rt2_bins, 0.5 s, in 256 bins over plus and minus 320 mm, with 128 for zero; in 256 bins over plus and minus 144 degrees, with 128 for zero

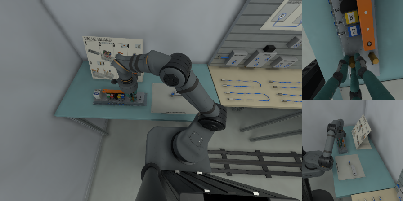R 352 312 45, 0 0 -100, 85 53 0, 17. Base. Camera 6 172 645, 49 2 -87, 4 -100 0

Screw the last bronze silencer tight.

0 128 128 128 128 128 128 191 128 128 128
